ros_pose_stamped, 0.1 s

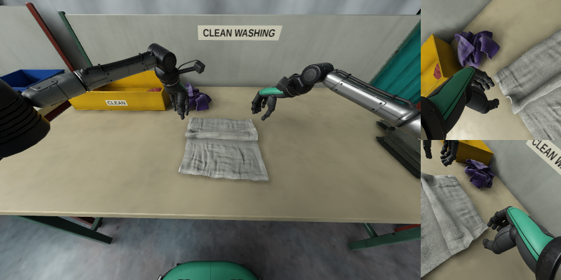R 643 -197 899, -2 12 -99, 87 49 4, 33, tips 15 23 124, 21 71 125, 4 71 125, -12 72 122, -28 73 109. L 646 108 896, -30 -2 -95, -95 7 30, 32, tips 15 -23 124, 21 -71 125, 4 -71 126, -12 -71 122, -28 -73 110. Base. Head 0 34. Camera 174 0 1232, 70 0 -72, 0 -100 0
right_pose: {position: {x: 0.6433, y: -0.1968, z: 0.8994}, orientation: {x: -0.502, y: -0.863, z: -0.048, w: 0.040}}
right_gripper: {position: 0.0326}
right_thumb: {thumb_x: 0.0148, thumb_y: 0.0231, thumb_z: 0.1242}
right_index: {index_x: 0.0208, index_y: 0.0705, index_z: 0.1255}
right_middle: {middle_x: 0.0040, middle_y: 0.0708, middle_z: 0.1254}
right_ring: {ring_x: -0.0121, ring_y: 0.0716, ring_z: 0.1220}
right_little: {little_x: -0.0280, little_y: 0.0727, little_z: 0.1093}
left_pose: {position: {x: 0.6464, y: 0.1080, z: 0.8965}, orientation: {x: 0.677, y: -0.720, z: -0.097, w: 0.120}}
left_gripper: {position: 0.0325}
left_thumb: {thumb_x: 0.0148, thumb_y: -0.0231, thumb_z: 0.1245}
left_index: {index_x: 0.0209, index_y: -0.0706, index_z: 0.1255}
left_middle: {middle_x: 0.0039, middle_y: -0.0706, middle_z: 0.1255}
left_ring: {ring_x: -0.0124, ring_y: -0.0712, ring_z: 0.1216}
left_little: {little_x: -0.0276, little_y: -0.0734, little_z: 0.1095}
base: {forward: 0.0000, left: 0.0000, turn_left: 0.000}
head: {pan: 0.001, tilt: 0.601}

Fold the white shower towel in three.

right_pose: {position: {x: 0.6528, y: -0.1865, z: 0.8959}, orientation: {x: -0.552, y: -0.832, z: -0.016, w: 0.052}}
right_gripper: {position: 0.0329}
right_thumb: {thumb_x: 0.0149, thumb_y: 0.0223, thumb_z: 0.1242}
right_index: {index_x: 0.0208, index_y: 0.0706, index_z: 0.1255}
right_middle: {middle_x: 0.0040, middle_y: 0.0704, middle_z: 0.1253}
right_ring: {ring_x: -0.0121, ring_y: 0.0717, ring_z: 0.1219}
right_little: {little_x: -0.0280, little_y: 0.0729, little_z: 0.1093}
left_pose: {position: {x: 0.6573, y: 0.0980, z: 0.8938}, orientation: {x: 0.678, y: -0.722, z: -0.085, w: 0.108}}
left_gripper: {position: 0.0327}
left_thumb: {thumb_x: 0.0150, thumb_y: -0.0229, thumb_z: 0.1245}
left_index: {index_x: 0.0209, index_y: -0.0712, index_z: 0.1255}
left_middle: {middle_x: 0.0040, middle_y: -0.0704, middle_z: 0.1255}
left_ring: {ring_x: -0.0124, ring_y: -0.0712, ring_z: 0.1215}
left_little: {little_x: -0.0276, little_y: -0.0736, little_z: 0.1095}
